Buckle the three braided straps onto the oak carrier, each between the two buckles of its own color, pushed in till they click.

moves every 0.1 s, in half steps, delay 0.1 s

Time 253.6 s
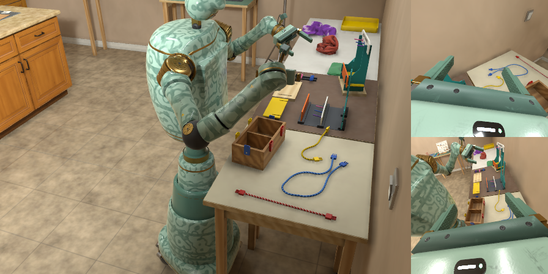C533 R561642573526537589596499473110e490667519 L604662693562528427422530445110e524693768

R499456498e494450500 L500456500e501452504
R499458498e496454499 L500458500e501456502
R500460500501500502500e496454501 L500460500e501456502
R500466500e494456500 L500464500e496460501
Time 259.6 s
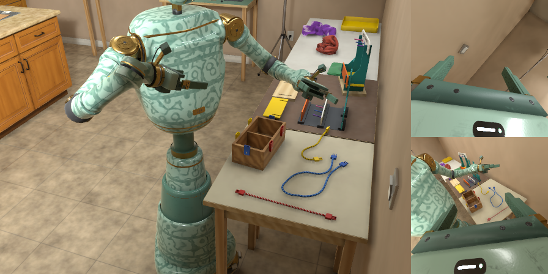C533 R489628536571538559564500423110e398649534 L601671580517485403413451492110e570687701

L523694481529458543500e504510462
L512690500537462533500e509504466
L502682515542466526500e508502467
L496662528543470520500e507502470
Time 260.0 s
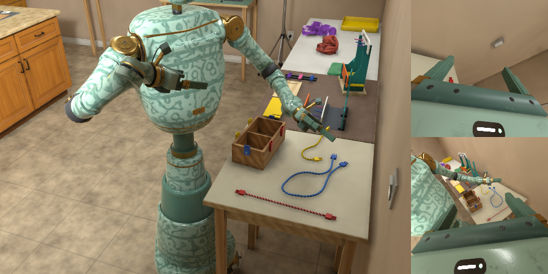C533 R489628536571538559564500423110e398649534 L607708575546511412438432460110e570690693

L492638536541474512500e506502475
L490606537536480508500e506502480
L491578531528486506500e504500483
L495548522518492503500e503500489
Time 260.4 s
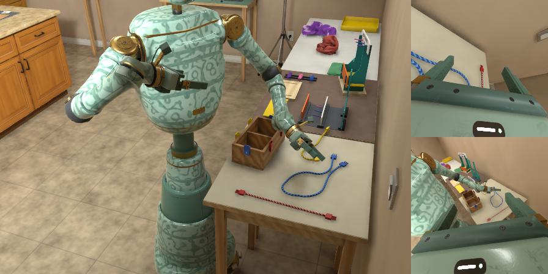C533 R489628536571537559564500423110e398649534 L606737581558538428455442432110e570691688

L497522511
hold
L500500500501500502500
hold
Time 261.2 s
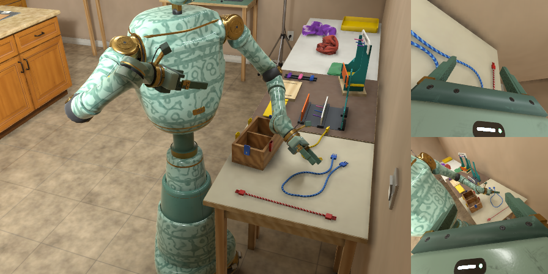C533 R489628536571537559564500423110e398649534 L605744585561545435459448425100e571691687

L503504550524480504481
L505506561527478505500
L506508567528476504486
L508510568528476504500
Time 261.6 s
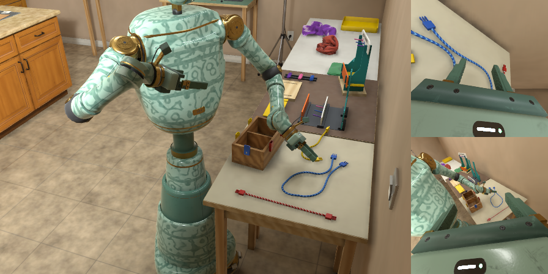C533 R489628536571537559564500423110e398649534 L606745594567556451470460414059e571691689

L506512570528476504497
L509514570528476504500
L509518570528476504500
L511526566528474504500
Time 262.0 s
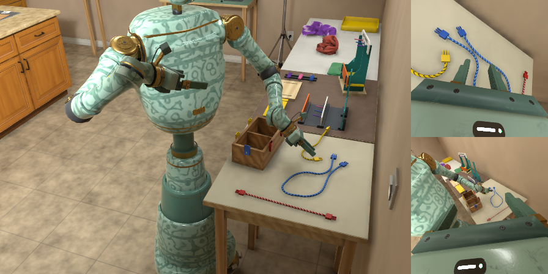C533 R489628536571537559564500423110e398649534 L607747608572565474486477404042e569692692

L513534565528474504500
L516538551523478502500
L515538535517486501500
L511528517510492501500
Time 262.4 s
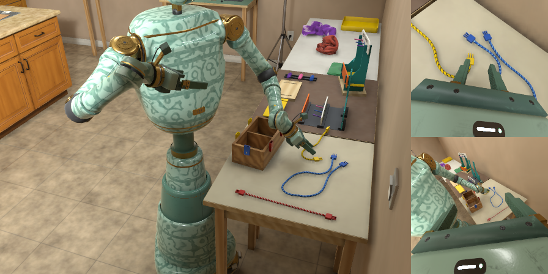C533 R489628536571537559564500423110e398649534 L610753621572569499502495400042e565694690

L504512507
L499502503
hold
hold
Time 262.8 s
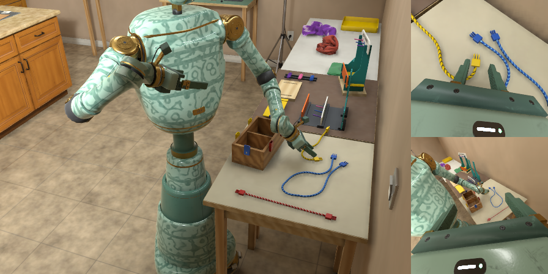C533 R489628536571537559564500423110e398649534 L611757623572569504506500400042e564695688

L503502501500498500495
L512512504501492502500
L520524509500488504500
L522534510
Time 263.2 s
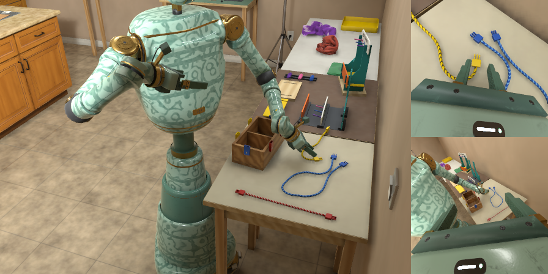C533 R489628536571537559564500423110e398649534 L612758623572570506508500400037e564696687

L521536508
L515530505500500500500
L508518502
L503508501
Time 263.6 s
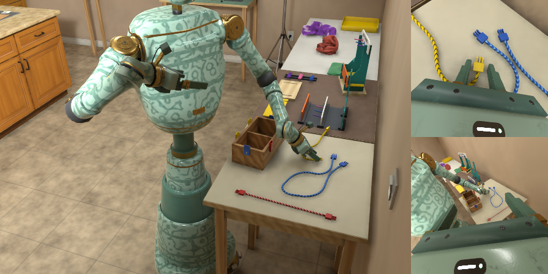C533 R489628536571537559564500423110e398649534 L617765625570571509512501401037e565696684

L498504501
hold
hold
L500498500500500500463
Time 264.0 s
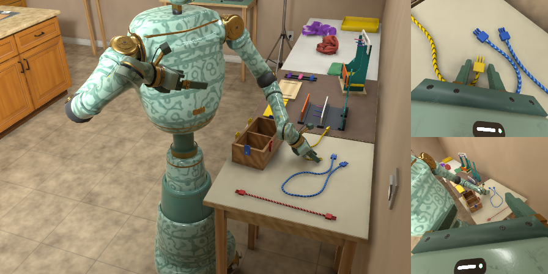C533 R489628536571537559564500423110e398649534 L617767625570571509512500401037e565696683

hold
hold
hold
L500498500
L500486500
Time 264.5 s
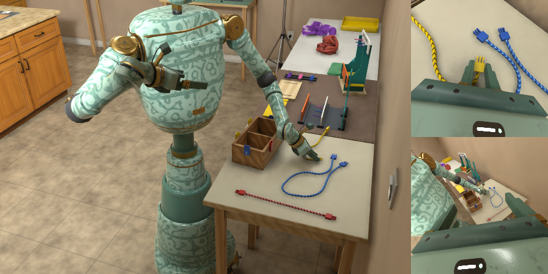C533 R489628536571537559564500423110e398649534 L617766625570571509512501401024e565696683

L500472500
L501454502
L501448502
L500464500
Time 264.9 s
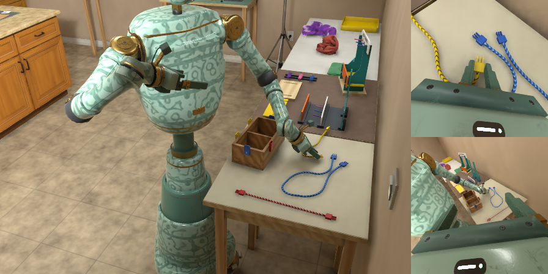C533 R489628536571537559564500423110e398649534 L617761625570571509512500401024e565695686

L500486500
hold
hold
L495478484497502507500
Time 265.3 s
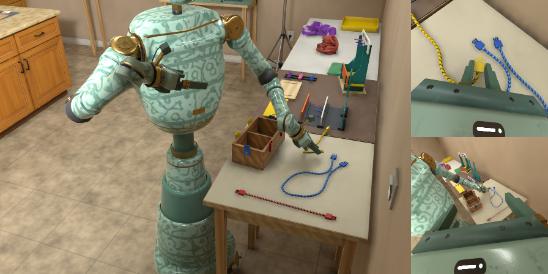C533 R489628536571537559564500423110e398649534 L617756625570571509512501401024e566695687

L489454467494506513500
L481434451489510521500e521484496
L476428442486514527500
L469428439485516533500
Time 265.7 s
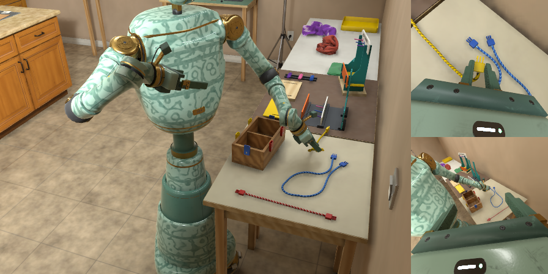C533 R489628536571537559564500423110e398649534 L615749619564577503508497400024e568693687

L466436441484518534500
L464444447485518533500
L462450451485520533500
L459450450485520533500
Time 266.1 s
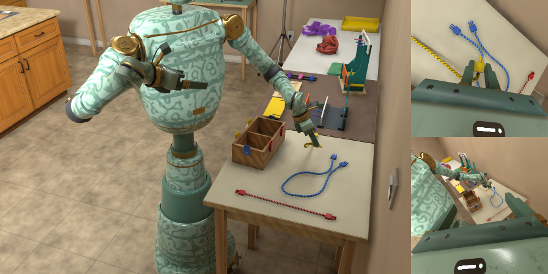C533 R489628536571537559564500423110e398649534 L608735607545589488498488401024e572690685

L459454453487522532500
L457458454487522532500
L455460455487522532500
L454460456487524532500
